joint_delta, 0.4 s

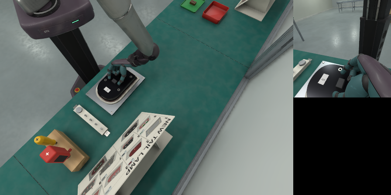R joints -32 73 16 88 145 -79 57, 358 132 74, 30 -60 -74, -88 -47 2, 29, tips 14 16 124, 15 76 126, 6 43 74, -10 40 66, -22 39 59. Torso joints 816. Base. Camera 773 98 753, -34 18 -92, 47 88 0

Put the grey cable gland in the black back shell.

R484444452669334614493498t501502500i500500500m500500500r500500499l500500500 B500500500
